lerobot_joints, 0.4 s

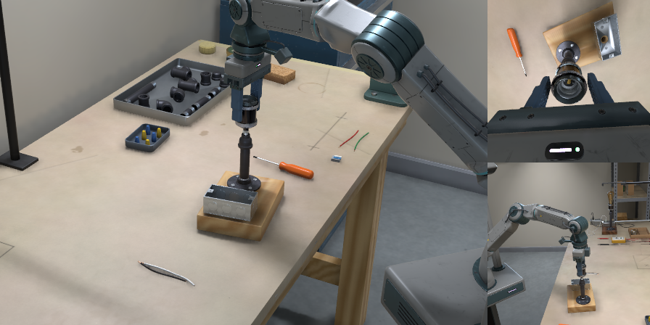R joints -60 45 -47 66 33 81 159, 555 362 220, 0 1 -100, -62 79 1, 60. Torso joints 567. Camera -860 886 920, 82 -30 -48, -33 -94 3
{"j1.pos": -60.3, "j2.pos": 45.2, "j3.pos": -47.3, "j4.pos": 66.5, "j5.pos": 32.6, "j6.pos": 80.8, "j7.pos": 159.0, "grip.pos": 54, "t1.pos": 567.4}

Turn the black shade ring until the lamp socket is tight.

{"j1.pos": -55.9, "j2.pos": 42.1, "j3.pos": -37.3, "j4.pos": 66.8, "j5.pos": 25.4, "j6.pos": 78.4, "j7.pos": 111.7, "grip.pos": 54, "t1.pos": 567.2}
